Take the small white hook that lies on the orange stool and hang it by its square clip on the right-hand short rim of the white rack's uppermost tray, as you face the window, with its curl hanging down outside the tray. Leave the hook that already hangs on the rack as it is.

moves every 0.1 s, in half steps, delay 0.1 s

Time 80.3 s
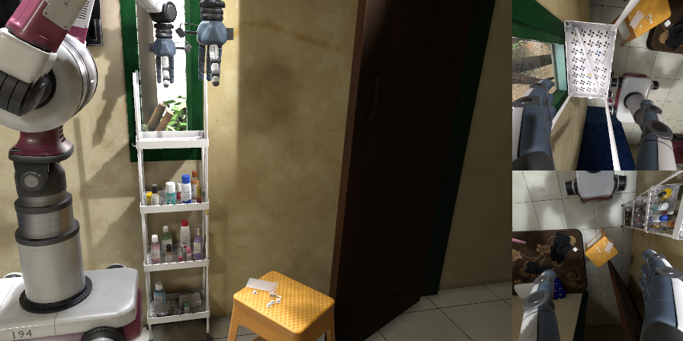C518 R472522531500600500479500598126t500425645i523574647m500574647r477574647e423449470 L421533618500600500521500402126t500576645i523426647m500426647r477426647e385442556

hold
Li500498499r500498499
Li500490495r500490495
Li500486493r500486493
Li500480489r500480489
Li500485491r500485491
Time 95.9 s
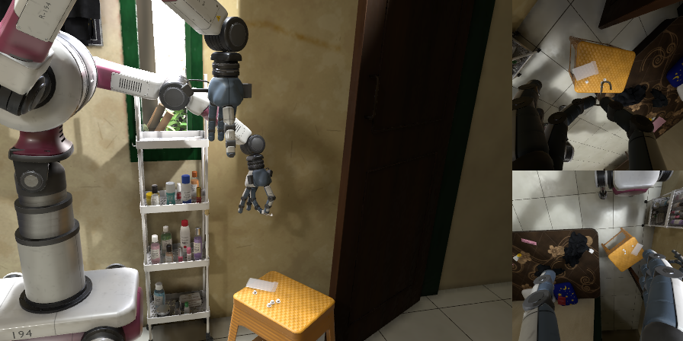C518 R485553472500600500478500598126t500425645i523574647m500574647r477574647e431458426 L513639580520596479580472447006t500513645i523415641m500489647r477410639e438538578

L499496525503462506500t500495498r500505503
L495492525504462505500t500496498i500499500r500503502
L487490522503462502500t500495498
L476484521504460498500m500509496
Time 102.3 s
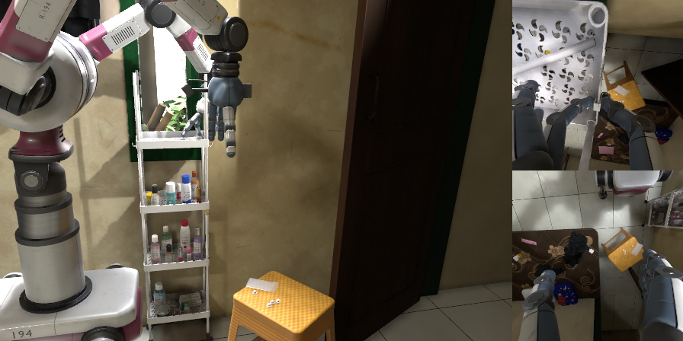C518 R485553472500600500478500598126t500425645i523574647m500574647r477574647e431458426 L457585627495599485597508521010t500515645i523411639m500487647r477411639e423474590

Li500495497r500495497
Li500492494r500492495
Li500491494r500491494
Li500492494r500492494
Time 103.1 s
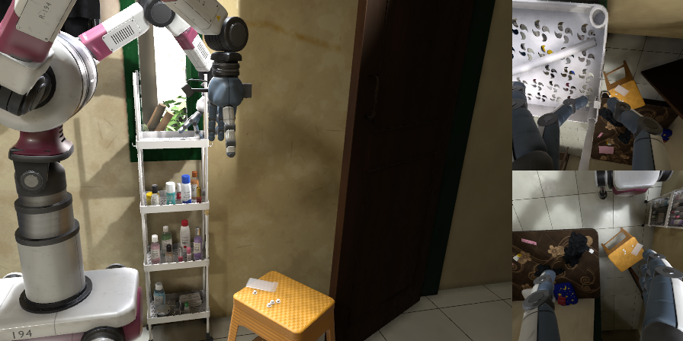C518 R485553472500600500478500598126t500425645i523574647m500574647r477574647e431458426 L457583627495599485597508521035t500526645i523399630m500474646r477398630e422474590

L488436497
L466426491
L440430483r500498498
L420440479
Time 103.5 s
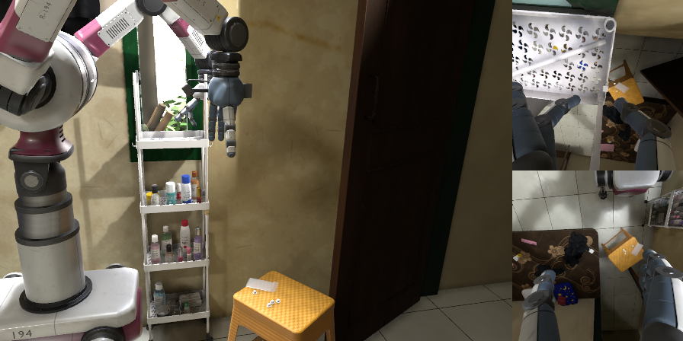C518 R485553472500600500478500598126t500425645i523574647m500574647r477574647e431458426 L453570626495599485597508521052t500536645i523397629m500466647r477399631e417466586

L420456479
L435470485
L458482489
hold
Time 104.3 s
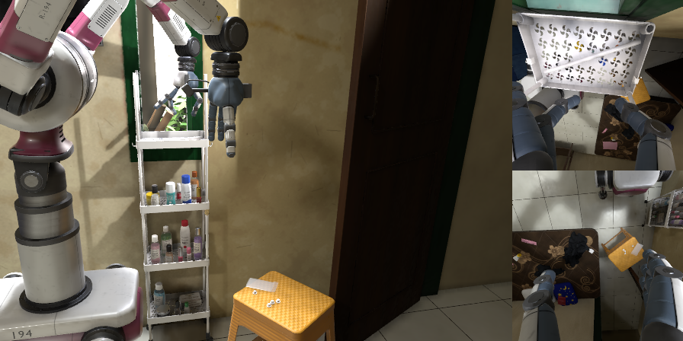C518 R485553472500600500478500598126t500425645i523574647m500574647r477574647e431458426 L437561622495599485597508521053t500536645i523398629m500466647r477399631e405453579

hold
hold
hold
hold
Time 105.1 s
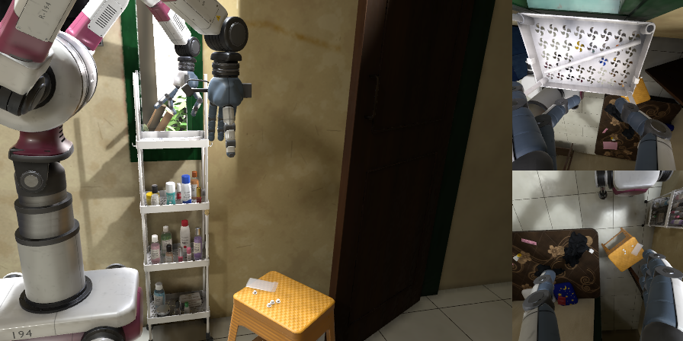C518 R484553472500600500478500598126t500425645i523574647m500574647r477574647e431458426 L437561622495599485597508521053t500536645i523398629m500466647r477399631e405453579

done
